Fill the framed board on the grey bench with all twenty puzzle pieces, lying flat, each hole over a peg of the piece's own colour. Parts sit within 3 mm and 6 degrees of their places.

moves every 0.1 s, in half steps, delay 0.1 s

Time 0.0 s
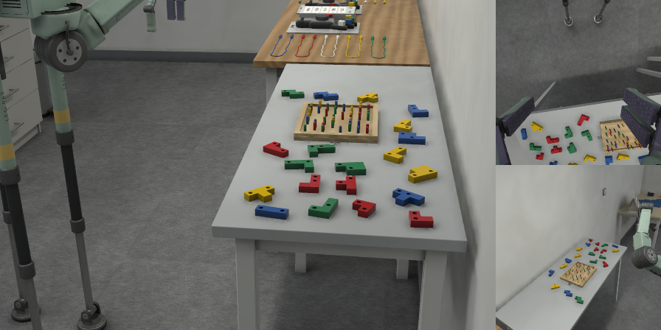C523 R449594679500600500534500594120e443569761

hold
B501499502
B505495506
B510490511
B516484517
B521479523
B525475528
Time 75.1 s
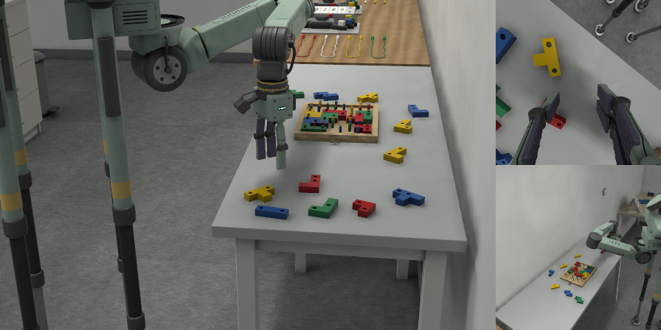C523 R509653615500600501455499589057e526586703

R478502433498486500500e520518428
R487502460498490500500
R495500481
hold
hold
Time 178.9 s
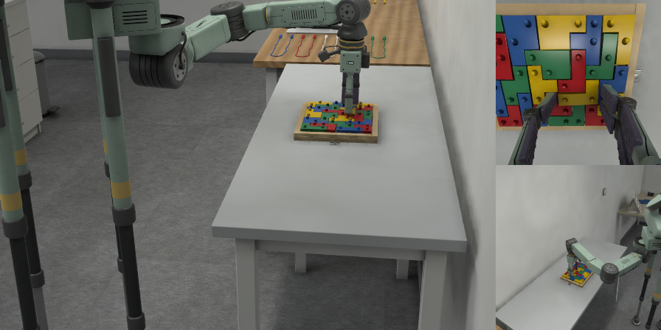C523 R563656715499600501518499598069e485609757

hold
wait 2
R500476500
R500452500500500500532
R494432499e491442495
R486426498e485430494
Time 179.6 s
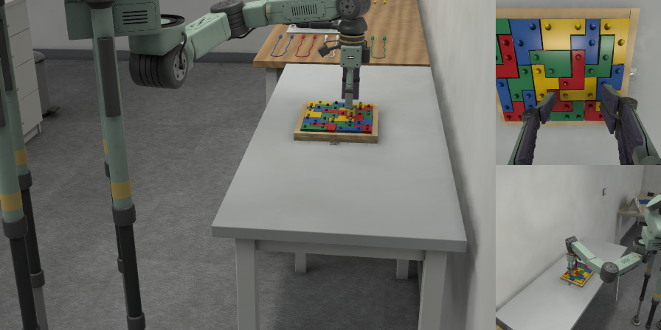C523 R563651715499600501518499598069e485606757

R471420497
R458424493498500500500
R448428493
R442432492
R440440492500500500500
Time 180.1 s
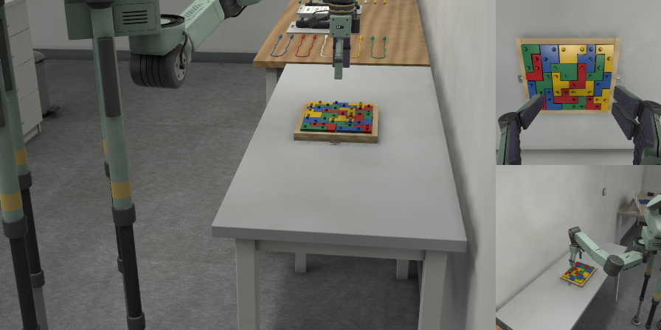C523 R554631714500600500518500598100e479593757

R440448492
R444454491
R452462492
R467470496
R479478497
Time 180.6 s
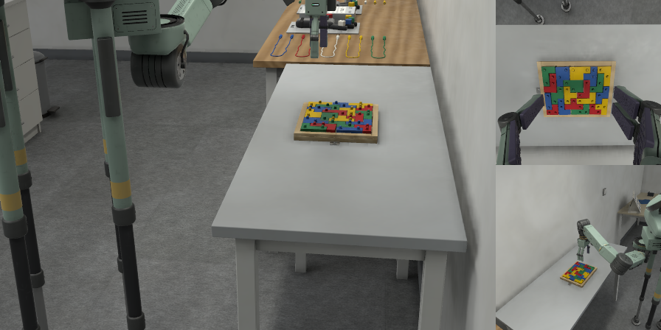C523 R540618712500600501518499598100e469587758

R490490500
hold
R500500500
hold
hold
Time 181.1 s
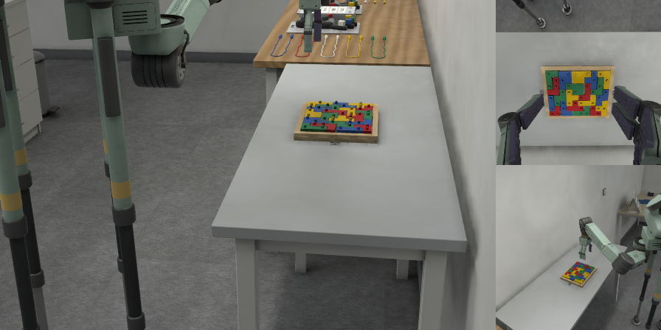C523 R537615712500600500518500598100e467586759

hold
hold
hold
hold
hold
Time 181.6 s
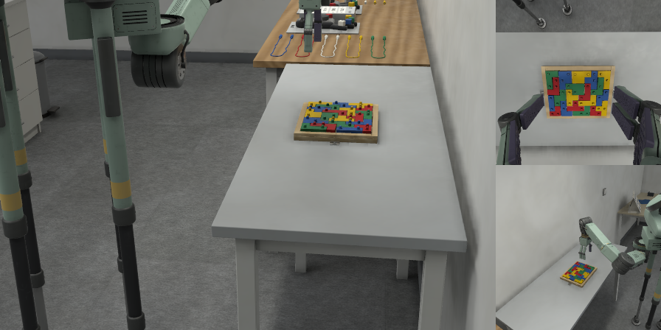C523 R537615711500600500518500598100e467586758

done
